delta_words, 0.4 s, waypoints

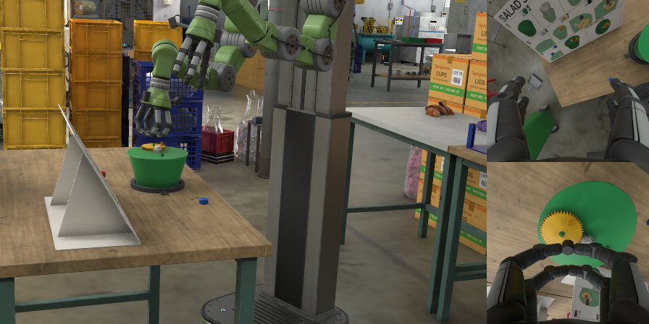R -263 426 2048, -15 98 -15, 71 0 -70, 12, tips 19 -14 130, 18 15 130, -18 6 131, -18 -6 130. L -127 201 1727, -23 94 -25, 11 28 95, 126, tips 18 74 147, 18 -74 147, -18 -74 147, -18 74 147. Base. Camera 572, 1 23 97, 100 -5 0

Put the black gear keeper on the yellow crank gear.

R left 1 down 4 away 3 close 12t500507496i500489494m500489494r500511494 L right 0 B500500500
